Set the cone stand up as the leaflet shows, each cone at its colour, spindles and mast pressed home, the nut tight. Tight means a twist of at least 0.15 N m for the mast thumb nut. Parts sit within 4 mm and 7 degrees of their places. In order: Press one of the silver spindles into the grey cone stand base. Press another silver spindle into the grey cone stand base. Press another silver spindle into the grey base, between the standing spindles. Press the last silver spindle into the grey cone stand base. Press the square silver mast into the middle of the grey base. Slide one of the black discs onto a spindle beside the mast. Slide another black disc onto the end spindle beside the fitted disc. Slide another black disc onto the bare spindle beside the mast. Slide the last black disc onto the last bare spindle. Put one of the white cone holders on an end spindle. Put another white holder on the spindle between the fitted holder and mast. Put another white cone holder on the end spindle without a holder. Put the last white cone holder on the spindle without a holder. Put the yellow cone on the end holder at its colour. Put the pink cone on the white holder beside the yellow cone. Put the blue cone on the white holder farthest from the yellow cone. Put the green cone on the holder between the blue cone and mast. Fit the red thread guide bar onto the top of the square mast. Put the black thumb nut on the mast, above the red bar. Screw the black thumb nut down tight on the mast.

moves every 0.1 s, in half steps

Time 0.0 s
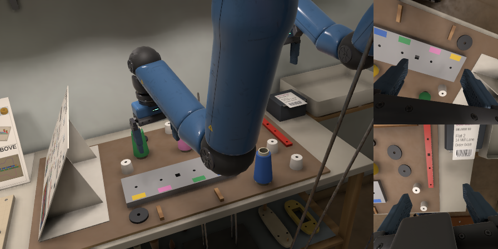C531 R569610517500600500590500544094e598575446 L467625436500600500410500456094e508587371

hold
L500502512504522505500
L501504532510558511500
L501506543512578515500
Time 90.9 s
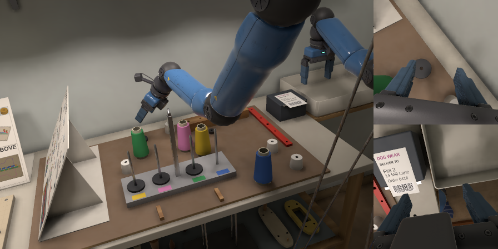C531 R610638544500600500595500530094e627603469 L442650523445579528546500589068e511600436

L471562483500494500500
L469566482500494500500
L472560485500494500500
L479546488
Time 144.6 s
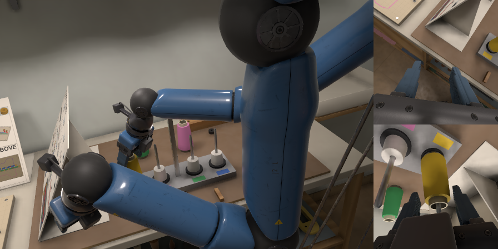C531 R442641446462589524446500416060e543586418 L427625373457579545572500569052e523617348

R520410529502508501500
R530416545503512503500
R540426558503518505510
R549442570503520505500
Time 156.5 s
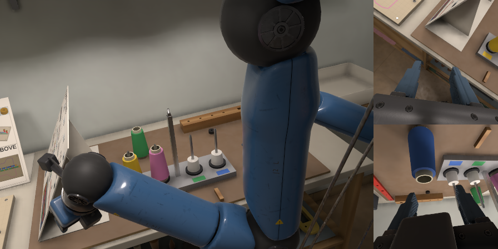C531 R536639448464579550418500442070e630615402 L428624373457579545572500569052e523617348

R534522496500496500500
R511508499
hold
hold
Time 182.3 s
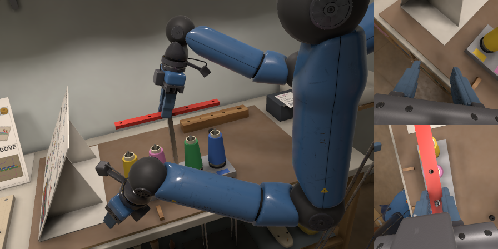C531 R472612454470595491471500596023e562582440 L441648396452579538563500578054e547617363

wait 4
R501498498
hold
hold
hold
R500498500500500500513
hold
hold
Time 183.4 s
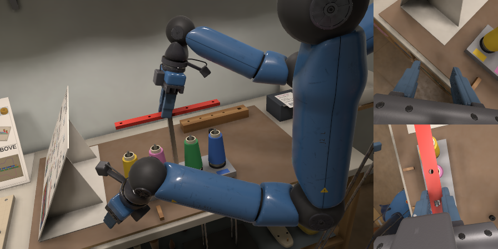C531 R472612454470595491471500596029e562582440 L441648396452579538563500578054e547617363

hold
hold
hold
R505486507503496500500
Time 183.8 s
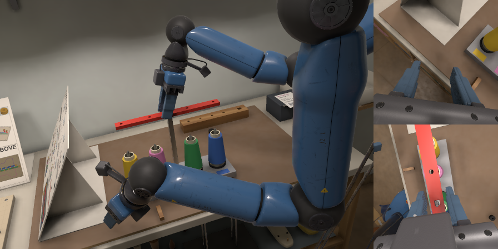C531 R472611454470595491470500595036e562582440 L441648396452579538563500578054e547617363

R510460516509488502500
R516450534516478503500
R524462550524468502500
R532488568534458499500
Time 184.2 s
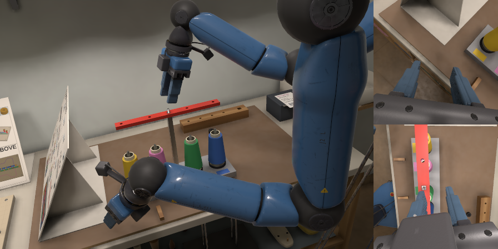C531 R476603463470595499452485587036e562582442 L441648396452579538563500578054e547617363

R541516583541448497500
R543540587542444496510
R539560578539448493500
R534574572535454492500
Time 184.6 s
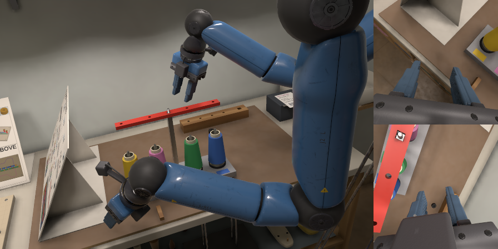C531 R485613481470594516422467553036e569589445 L441648396452579538563500578054e547617363

R531578567533458491500
R532580565532460490500
R532580562533460488500
R532580562531460487500
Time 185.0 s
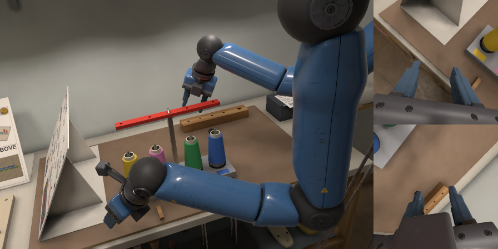C531 R492631495471591529408465518046e578596446 L441648396452579538563500578054e547617363

R531580564531460484500
R532578565532462482500
R532578565532462482500
R531578564531462481500
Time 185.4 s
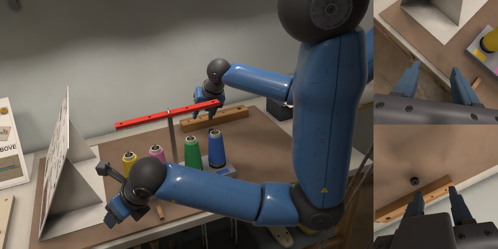C531 R499648510473587542404479483046e584600447 L441648396452579538563500578054e547617363

R532578562531462478500
R530572558529466480500
R525562549524472483500
R516542531516482487500
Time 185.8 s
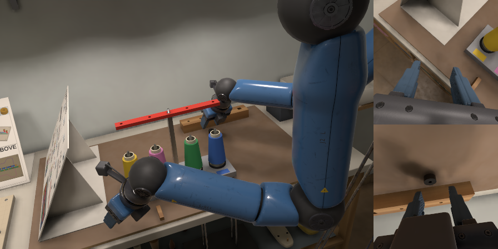C531 R504662520474582551409496460046e587601449 L441648396452579538563500578054e547617363

R507516513507492495500
R500502503503498500500
hold
hold
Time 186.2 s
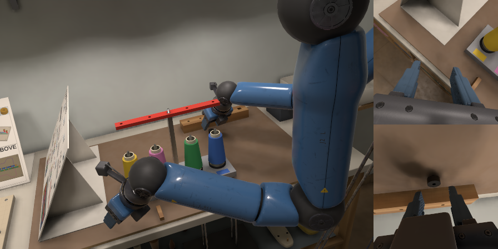C531 R505664522474581553410500456046e587600450 L441648396452579538563500578054e547617363

R500516500
R499532502499500502460
R499528502499500502460
R499514502500500500460
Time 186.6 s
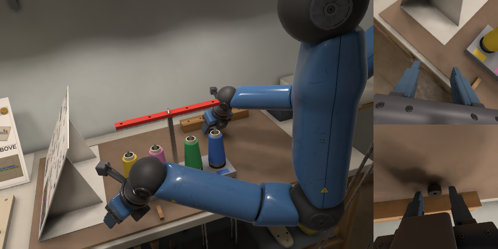C531 R505670523474581553410500456046e585599451 L441648396452579538563500578054e547617363

R500506500
R501500498500500500460
hold
hold
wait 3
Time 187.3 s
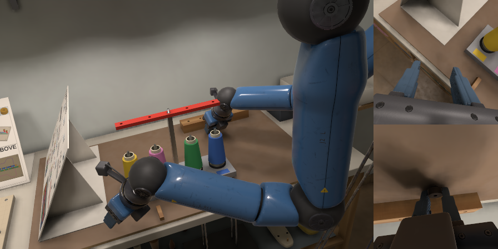C531 R505670523474581553410500456024e585599451 L441648396452579538563500578054e547617363

R498466496
R495432491500498500500
R489416476500494500500
R482412459500490500500
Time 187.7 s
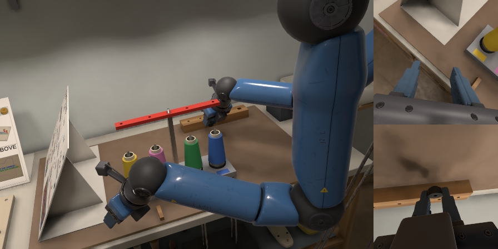C531 R504658520473581552411500454024e588602448 L441648396452579538563500578054e547617363

R473412447500488500500
R468416441500486500500
R468418438501486498500
R469418436501486498500
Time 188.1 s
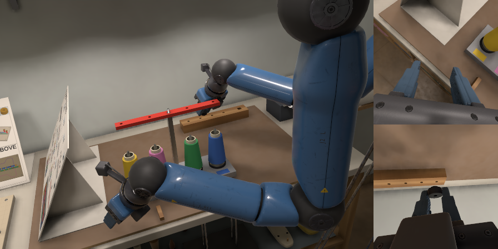C531 R498639507468581550416500446024e588603443 L441648396452579538563500578054e547617363

R468418438500484500500
R469420436498484499500
R466424431498484499500
R463430426500482500500
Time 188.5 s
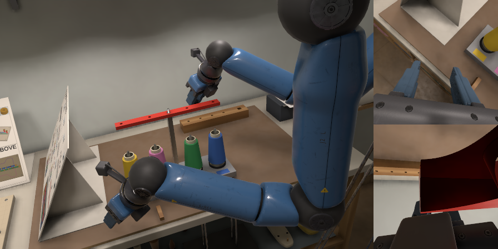C531 R491622493462581545423500436024e583601440 L441648396452579538563500578054e547617363

R461434422500482500500
R460440419500480500500
R459442417500480500500
R460446416498480499500
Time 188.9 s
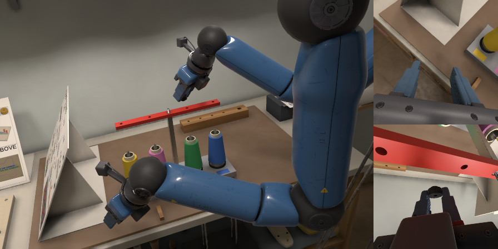C531 R482608475456581540433500425024e577598435 L441648396452579538563500578054e547617363

R460450419500480500500
R462462423500482500500
R471488438499486502500
R479508457499490502500
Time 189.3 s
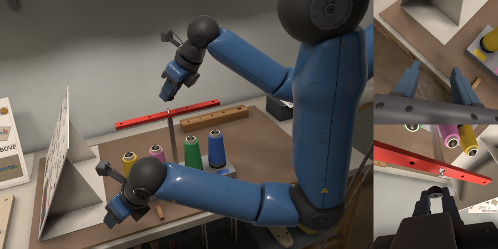C531 R474601459451581533444500417024e571594430 L441648396452579538563500578054e547617363

R489512478500494500500
R498504493
hold
hold
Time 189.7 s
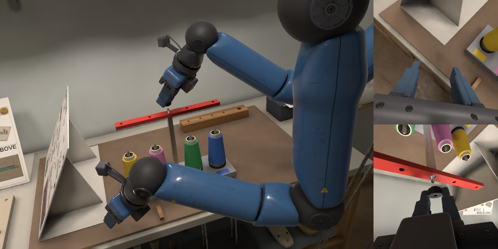C531 R472602456450581532446500416024e571594429 L441648396452579538563500578054e547617363

hold
hold
R500506500
R500512500
R502516501
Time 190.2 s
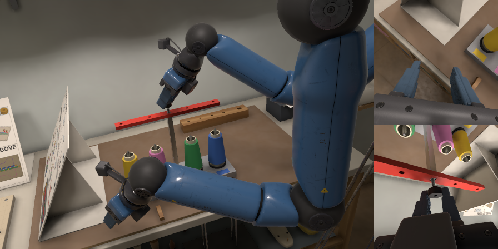C531 R472604456450581532446500416024e571594429 L441648396452579538563500578054e547617363

R502514501
R500514500
R500512500
R500508500
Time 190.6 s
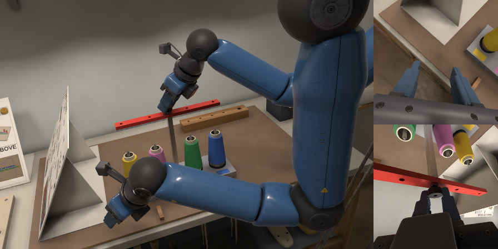C531 R473607456450581532446500416024e573595429 L441648396452579538563500578054e547617363

hold
hold
R498500499500500500511
hold
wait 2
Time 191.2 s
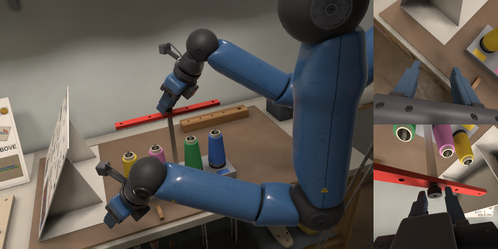C531 R472607456451581532446500416035e573595429 L441648396452579538563500578054e547617363

R500500500
hold
R503500500495498493500
R503502500488496483500
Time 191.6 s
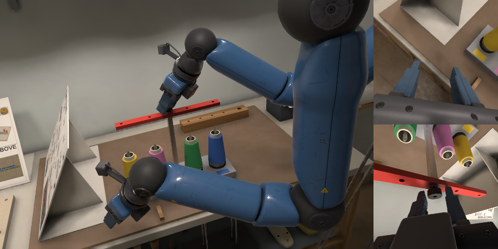C531 R473607456453583529447500415035e572595429 L441648396452579538563500578054e547617363

R501504498485492475500
R503504497483492470500
R504502498483492470500
R504502498484492472500
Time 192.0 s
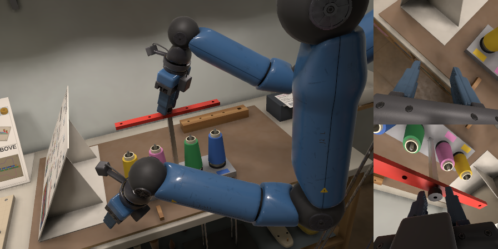C531 R473608456471594516452500412035e564586433 L441648396452579538563500578054e547617363

R505502497484492472500
R505500497484492472500
R504500498486492470500
R504500498486492470500
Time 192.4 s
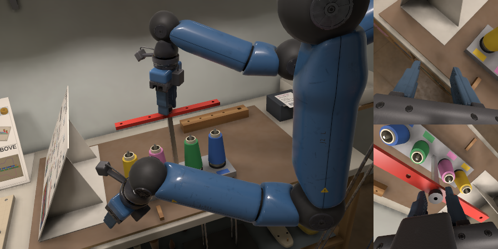C531 R474609455493600504458500409035e555574437 L441648396452579538563500578054e547617363

R504498498489494478500
R503498500495498491500
hold
R503498500500500500500
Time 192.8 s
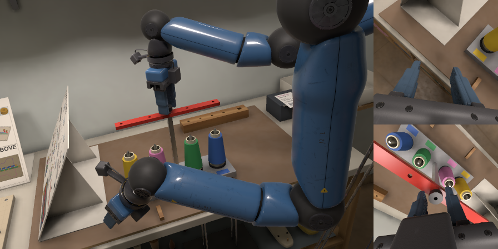C531 R475609455500600500459500409035e551566439 L441648396452579538563500578054e547617363

R500498500500500500465
hold
R500500500
hold
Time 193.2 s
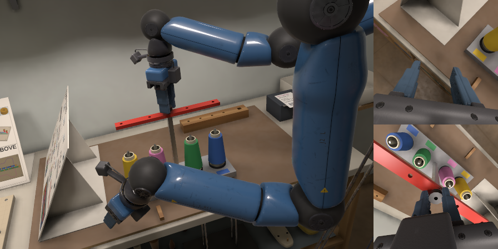C531 R475609455500600500459500409024e551566439 L441648396452579538563500578054e547617363

hold
hold
R500500500500524500500
R500500500500568500500
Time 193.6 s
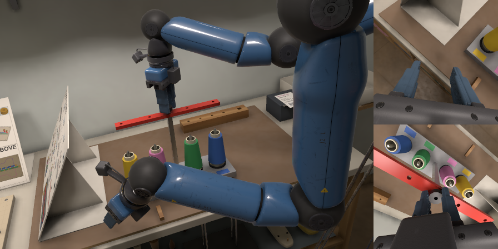C531 R475609455500600500446500416023e551566439 L441648396452579538563500578054e547617363

R500500500500600500500
R501500498500608500500
R501500498500610500500
R500500500500610500500
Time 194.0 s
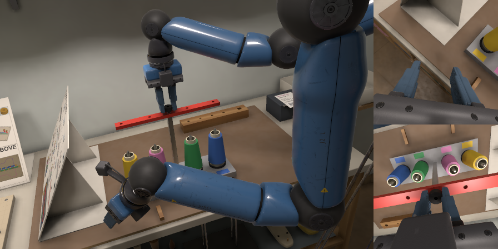C531 R475609455500600500402500482023e551567439 L441648396452579538563500578054e547617363

R498500499500610500500
R498500499500610500500
R498500499500610500500
R498502499500608500500
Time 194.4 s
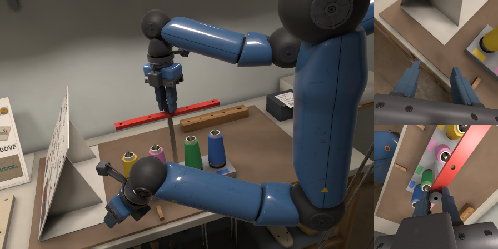C531 R475609455500600500421500561023e551566439 L441648396452579538563500578054e547617363

R498502499500608500500
R498502499499610502500
R498502499499610502500
R498502499497610500500
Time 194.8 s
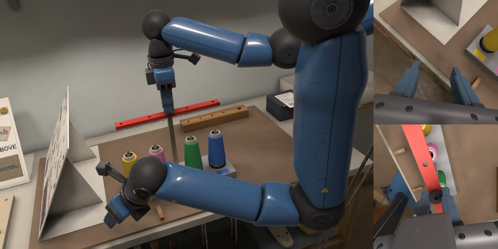C531 R475609455500600500492500600023e551567439 L441648396452579538563500578054e547617363

R497502500497610500500
R497502500500610500500
R497502500500610500500
R497502500499608502500
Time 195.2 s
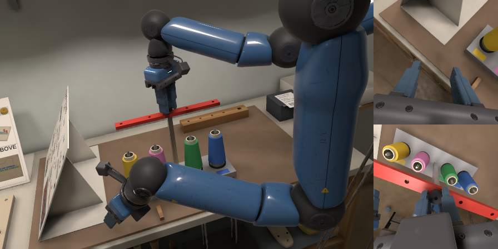C531 R475609455500600500569500573023e551566439 L441648396452579538563500578054e547617363

R497502500499608502500
R499502502500610500500
R499502502500610500500
R499502502499610502500
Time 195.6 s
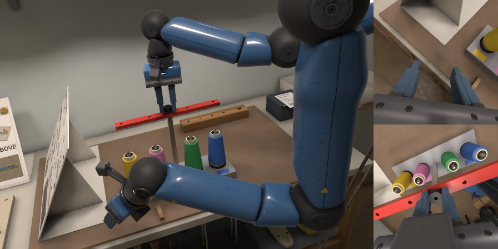C531 R475609455500600500600500498023e551566439 L441648396452579538563500578054e547617363

R499502502499610502500
R499502502500610500500
R499502502500610500500
R500504500500610500500
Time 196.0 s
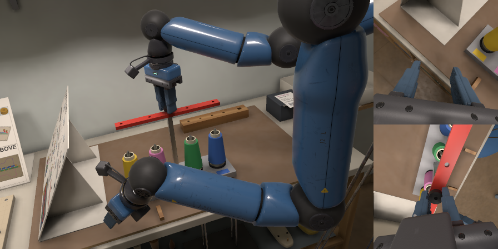C531 R475609455500600500573500432023e551566439 L441648396452579538563500578054e547617363

R500504500500610500500
R500504500500610500500
R500500500500586500500
R500496500500540500500
